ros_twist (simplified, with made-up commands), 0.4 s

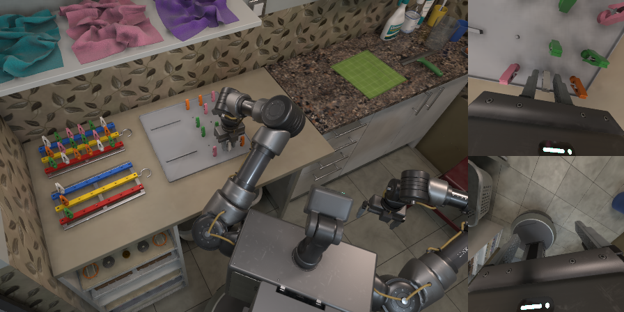R 387 -244 882, 0 0 -100, 0 -100 0, 110. L 490 363 892, 0 0 -100, 74 -68 0, 30. Base. Camera -297 114 1977, 56 16 -81, 34 -94 6

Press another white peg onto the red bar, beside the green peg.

right_twist: {linear: {x: 0.000, y: 0.000, z: 0.000}, angular: {x: 0.00, y: 0.00, z: 0.00}}
right_gripper: {position: 0.110}
left_twist: {linear: {x: 0.000, y: 0.000, z: 0.001}, angular: {x: 0.00, y: 0.00, z: 0.00}}
left_gripper: {position: 0.000}
cmd_vel: {linear: {x: 0.000, y: 0.000}, angular: {z: 0.000}}
